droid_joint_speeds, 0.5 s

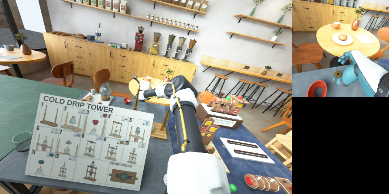R joints -38 120 69 71 -26 130, 570 -735 826, 48 0 -88, 1 -100 0, 54, tips 15 12 125, 23 82 126, 6 81 125, -10 40 66, -21 39 60. Torso joints 164. Base. Head -57 23. Camera 159 -84 1274, 40 -77 -50, -82 -54 19

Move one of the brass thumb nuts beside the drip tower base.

[-0.21, 0.02, -0.03, -0.17, 0.09, 0.34, 0.46, 0.000, 0.005, 0.000, 0.000, -0.004, 0.000, 0.000, -0.006, 0.000, 0.000, 0.000, 0.000, 0.000, 0.000, 0.000, 0.000, 0.000, 0.000, 0.000, 0.00, 0.00]
